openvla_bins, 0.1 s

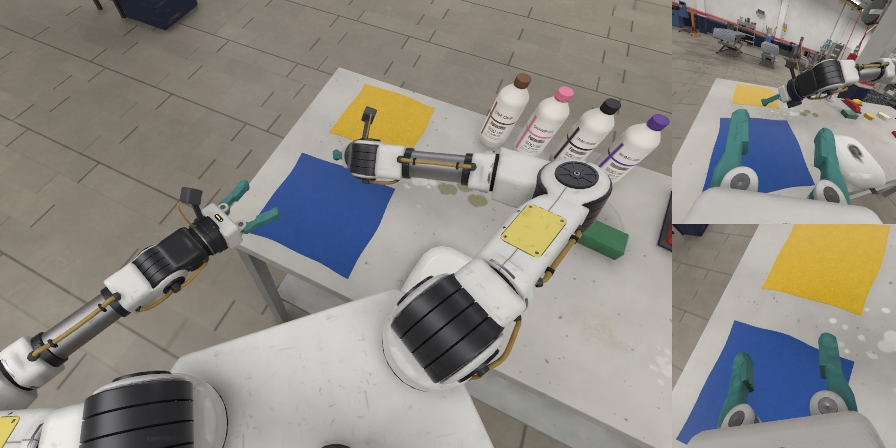R 45 -165 833, -7 -25 97, 99 -9 5, 72. L -140 -42 637, 70 -59 41, 72 60 -36, 72. Camera 771, 0 -49 -87

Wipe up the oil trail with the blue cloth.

128 128 128 128 128 128 255 128 128 128 128 128 128 255
